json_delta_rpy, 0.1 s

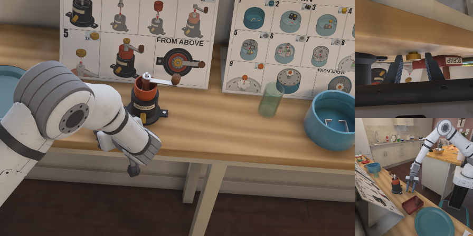R 480 -431 18, 79 19 -58, -24 97 -1, 39. Camera -305 -253 1055, 57 -28 -78, -31 -94 11

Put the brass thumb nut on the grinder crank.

{"arm": {"position": {"x": 0.1, "y": 0.1, "z": 3.2}, "rotation": {"roll": -0.5, "pitch": 0.8, "yaw": 0.0}, "grip": 0.38}}
